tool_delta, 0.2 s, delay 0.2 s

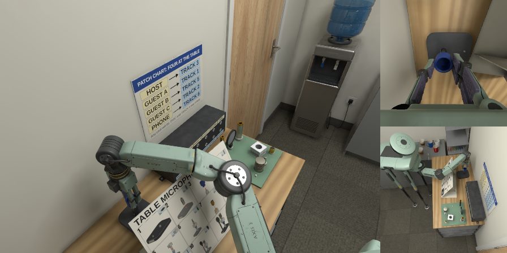R -258 696 447, 0 100 0, 83 0 -56, 39. Base. Camera 828, -4 64 77, 100 6 0

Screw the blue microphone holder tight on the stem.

R500500500500500579511 B500500500
